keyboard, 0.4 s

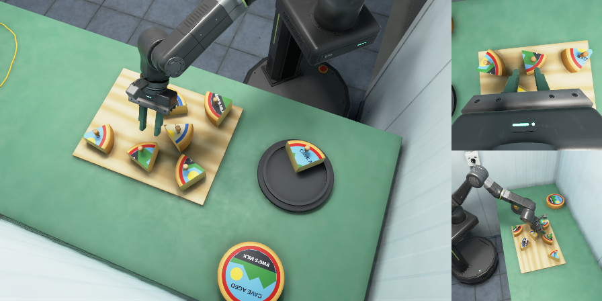R -202 865 421, -20 84 -50, -93 0 37, 32. Camera 1826, 0 92 38, 100 0 0

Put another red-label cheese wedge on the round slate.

> a17 w1
